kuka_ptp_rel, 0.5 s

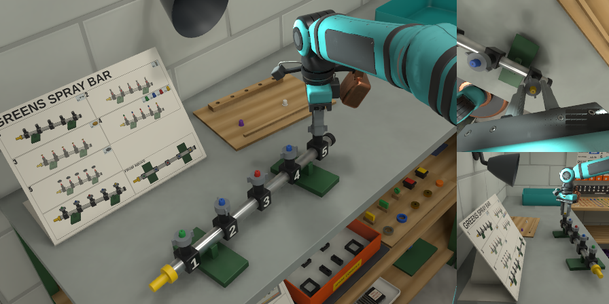R joints 13 -2 108 0 73 109, 613 -125 119, 0 0 -100, 85 -52 0, 31. Base. Camera -133 446 782, 72 -33 -61, -49 -87 -10

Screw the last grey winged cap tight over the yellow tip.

PTP_REL {A1 0.18, A2 -0.01, A3 0.02, A4 0.27, A5 0.02, A6 1.07}
GRIP(26.3)
